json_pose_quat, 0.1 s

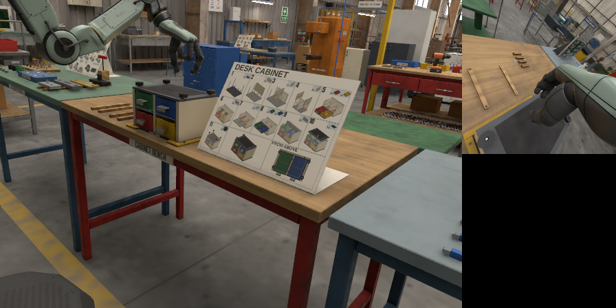R 659 88 1081, 4 -4 -100, 79 -61 6, 44, tips 19 25 149, 31 88 150, 8 88 150, -13 48 79. Base. Camera 241 -1134 1233, 43 84 -34, 90 -43 6
{"arm": {"position": [0.659, 0.088, 1.081], "rotation": [0.027, 0.898, 0.438, 0.010], "gripper": 0.044, "thumb": [0.019, 0.025, 0.149], "index": [0.031, 0.088, 0.150], "middle": [0.008, 0.088, 0.150], "ring": [-0.013, 0.048, 0.079]}, "base": [0.000, 0.000, 0.000]}

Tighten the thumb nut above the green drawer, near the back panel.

{"arm": {"position": [0.640, 0.132, 1.078], "rotation": [0.021, 0.845, 0.534, 0.011], "index": [0.031, 0.089, 0.149], "middle": [0.008, 0.087, 0.150]}}
